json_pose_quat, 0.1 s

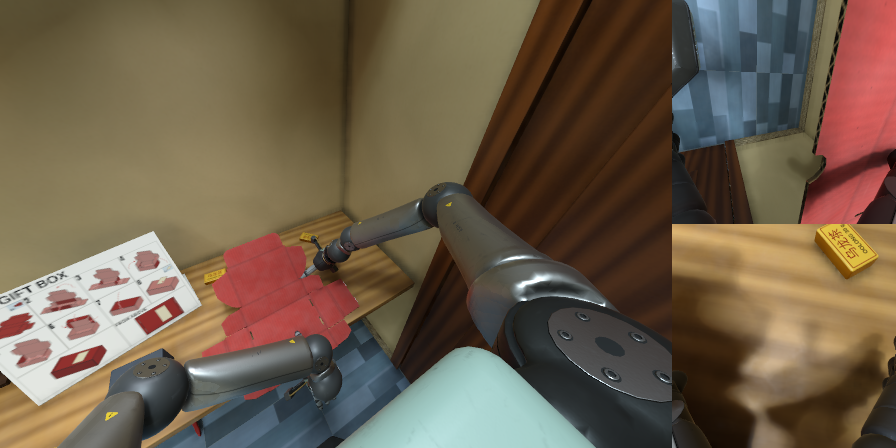R 677 -287 807, 55 12 -82, 25 -97 3, 126, tips 0 -100 126, 23 102 129, 0 102 129, -23 102 129. L 383 -112 732, 45 -1 -89, 89 1 45, 126, tips 0 104 123, 23 -102 128, 0 -102 128, -23 -102 128. Base. Camera 125 -47 1550, 64 -39 -66, -52 -86 0
{"right": {"position": [0.677, -0.287, 0.807], "rotation": [0.024, -0.947, -0.125, -0.296], "gripper": 0.126, "thumb": [0.000, -0.100, 0.126], "index": [0.023, 0.102, 0.129], "middle": [0.000, 0.102, 0.129], "ring": [-0.023, 0.102, 0.129]}, "left": {"position": [0.383, -0.112, 0.732], "rotation": [0.169, 0.684, 0.691, 0.161], "gripper": 0.126, "thumb": [0.000, 0.104, 0.123], "index": [0.023, -0.102, 0.128], "middle": [0.000, -0.102, 0.128], "ring": [-0.023, -0.102, 0.128]}, "base": [0.000, 0.000, 0.000]}

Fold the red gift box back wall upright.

{"right": {"position": [0.661, -0.287, 0.816], "rotation": [0.003, -0.981, -0.082, -0.176], "thumb": [0.000, -0.107, 0.119]}, "left": {"position": [0.376, -0.109, 0.718], "rotation": [0.130, 0.697, 0.693, 0.131], "thumb": [0.000, 0.094, 0.129], "index": [0.023, -0.102, 0.129], "middle": [0.000, -0.102, 0.129], "ring": [-0.023, -0.102, 0.129]}}
